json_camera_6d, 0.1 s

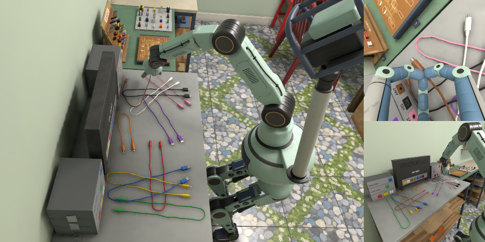R -164 -246 1643, -25 15 96, 26 96 -8, 2, tips 0 -9 130, 9 2 133, -8 2 133. Base. Camera 1123, 9 -68 -73
{"arm": {"position": [-0.164, -0.246, 1.643], "rotation": [0.934, -0.226, 0.277, 0.257, 0.963, -0.081], "gripper": 0.002, "thumb": [0.000, -0.009, 0.130], "index": [0.009, 0.002, 0.133], "middle": [-0.008, 0.002, 0.133]}, "base": [0.000, 0.000, 0.000]}

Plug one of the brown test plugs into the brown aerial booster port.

{"arm": {"position": [-0.114, -0.256, 1.641], "rotation": [0.878, -0.339, 0.339, 0.363, 0.932, -0.008], "gripper": 0.000, "thumb": [0.000, -0.006, 0.128], "index": [-0.004, -0.002, 0.124], "middle": [0.005, -0.003, 0.124]}, "base": [0.000, 0.000, 0.000]}
